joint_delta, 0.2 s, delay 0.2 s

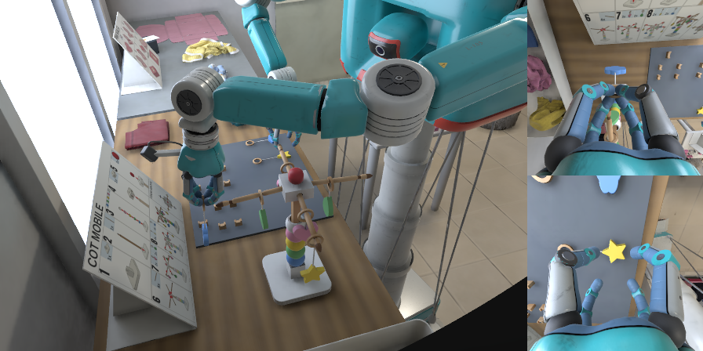R joints 53 66 -113 124 -143 50 147, 224 -323 75, 0 0 -100, -57 82 0, 59, tips 0 -36 123, 36 0 123, 0 36 123, -37 0 123. L joints 77 15 -58 47 -113 85 -16, 602 76 297, 12 -3 -99, 51 -86 9, 6, tips 0 9 122, 9 0 122, 0 -10 122, -10 0 122. Torso joints 638. Base. Camera 706 624 771, -31 -72 -62, -90 43 -6

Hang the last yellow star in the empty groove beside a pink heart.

R490492502484495494499501i500500500m500500500r500500500 L493514498531496506518494t500497498i496501497m500503499r504501498 B500500500
